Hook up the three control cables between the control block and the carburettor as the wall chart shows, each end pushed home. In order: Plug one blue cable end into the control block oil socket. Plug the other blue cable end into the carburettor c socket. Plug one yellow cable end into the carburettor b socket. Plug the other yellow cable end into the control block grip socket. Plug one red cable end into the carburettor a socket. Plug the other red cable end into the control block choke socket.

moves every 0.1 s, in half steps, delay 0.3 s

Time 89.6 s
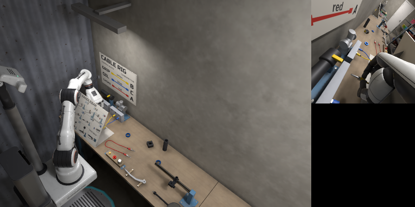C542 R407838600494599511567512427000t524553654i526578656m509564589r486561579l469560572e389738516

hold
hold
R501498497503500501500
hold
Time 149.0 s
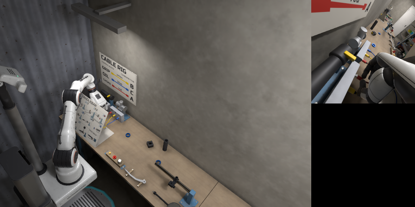C542 R414846602494599509573510433000t524554655i526579658m509562605r486557594l470556584e391741518

Rt503520489i504482489r500500496l501501496
Rt503518490i504484490m500500495r500500496l501501496
Rt502514493i503487493m500500495r500500496l501501496
Rt502510495i502491495r500501496
R505496504t501510495i500490495m500500496r500501496l500501497
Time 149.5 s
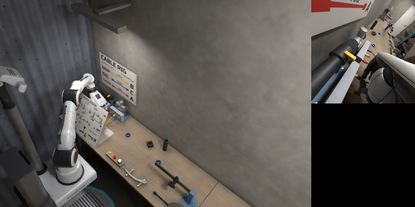C542 R414846602494599508573510433000t524554654i526579657m509561600r486557590l470556580e391741518

R508496509t502512494i501488494m500500496r500501496l500501497
R512496511t503514493i503486493m500500496r499501496l500501497
R516496514t504516491i503485491m500501496r499501496l500501497
R517498515t504518490i503483489r499501497
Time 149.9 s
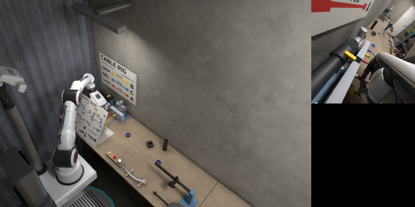C542 R414846602494599508573510433000t523554655i526579657m509562595r486558585l470558576e391742519

R515498516t504520489i503481488m500502498r500502498l500501499
R515496516i503480488
R516496518m500501499r500502499
Ri502480487
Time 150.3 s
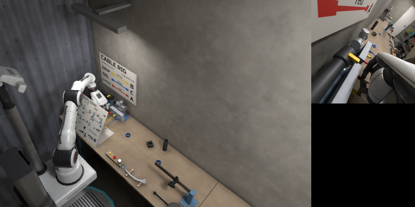C542 R416847604494599508573510433000t523555655i530579657m509563590r486559580l469559573e392744520

R512496511
hold
hold
R507496503t508518490i504482489
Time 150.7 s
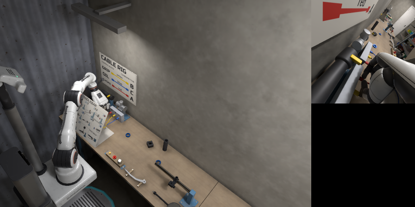C542 R417847605494599508573510432000t518555655i526579657m509564589r486560580l469559572e392745521

R501496497t508514492i503485491
R495496492t508512493i503487492
R491498487t506511494i502489494
Rt505510494
Rt502509495i501491496
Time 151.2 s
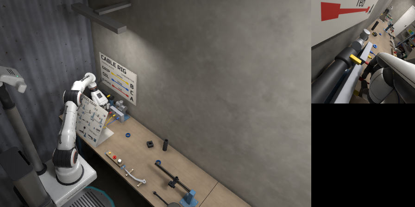C542 R417846605494599509573510433000t519555655i526579657m509564589r486560580l469559572e392744520

Rt500507496i501494497
R500496496t501505497i501495498r499501499l500500499
Ri501496498
Rt501502498i500499499m500500503r500499502l501499502
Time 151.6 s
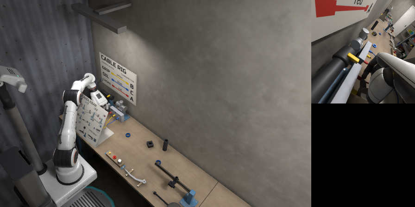C542 R416847603494599509573510433000t524554655i526578656m509564589r486560580l469559572e392743519

Rt500497499i499504500m500499506r500498505l501498504
Rt500493500i499508500m500496512r500497512l501497510
Rt500493501i499508501m500498512r500498507l501498506
hold
Ri500501500m499501505r500500503l501500502
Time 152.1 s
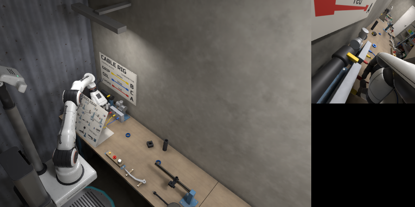C542 R415846603494599509573510433000t524553654i526580656m509563593r486559583l469558575e392743519

hold
Rr500500503l500500502
Rr500500503l500500502
hold
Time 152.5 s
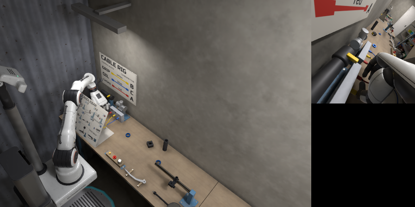C542 R416846603494599509573510433006t524547655i525587657m509561605r486557591l470556581e392743519

hold
R497480495t500496500i499503500l501499501
R495458492
R499432487501504494500
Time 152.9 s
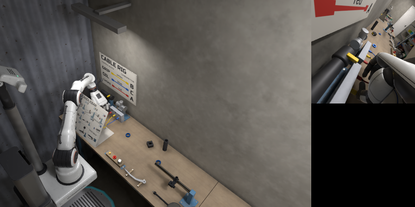C542 R416846603494599509573510433006t524547655i525587657m508561605r486557594l469556584e392743519

R508414483502506492500i500501500
R523396480502510489500
R539386475504512483500
R543384467506514480500
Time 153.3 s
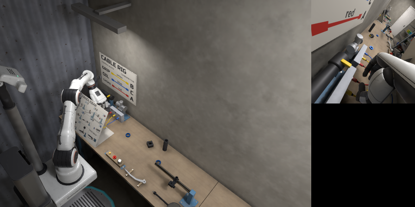C542 R415836602496599509573509432011t524543655i525589657m508561606r486557594l470555585e391739516

R540384459509516477500
R532394453511516476500
R524408453511516476500
R515434461509514480500
